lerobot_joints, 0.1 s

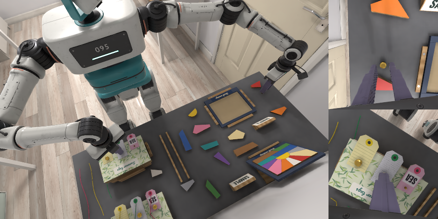R joints 85 31 -88 105 -94 91 49, 425 -100 907, 0 0 -100, -43 90 0, 0. L joints 70 79 -83 53 95 -77 -11, 375 690 836, -1 0 -100, 27 -96 0, 27. Torso joints 361. Base. Camera 680 73 1598, -47 10 -88, 36 93 -9
{"right_j1.pos": 85.2, "right_j2.pos": 30.9, "right_j3.pos": -87.8, "right_j4.pos": 105.1, "right_j5.pos": -93.8, "right_j6.pos": 90.7, "right_j7.pos": 48.5, "right_grip.pos": 0, "left_j1.pos": 69.5, "left_j2.pos": 79.1, "left_j3.pos": -83.3, "left_j4.pos": 53.4, "left_j5.pos": 94.9, "left_j6.pos": -77.4, "left_j7.pos": -10.9, "left_grip.pos": 21, "t1.pos": 361.4, "forward.pos": 0.0, "left.pos": 0.0, "turn_left.pos": 0.0}

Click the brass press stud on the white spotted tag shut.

{"right_j1.pos": 86.7, "right_j2.pos": 32.4, "right_j3.pos": -86.7, "right_j4.pos": 105.1, "right_j5.pos": -92.0, "right_j6.pos": 92.2, "right_j7.pos": 40.1, "right_grip.pos": 12, "left_j1.pos": 67.2, "left_j2.pos": 78.2, "left_j3.pos": -83.6, "left_j4.pos": 52.3, "left_j5.pos": 96.1, "left_j6.pos": -74.8, "left_j7.pos": -11.4, "left_grip.pos": 21, "t1.pos": 361.6, "forward.pos": -0.1, "left.pos": -0.1, "turn_left.pos": 0.0}
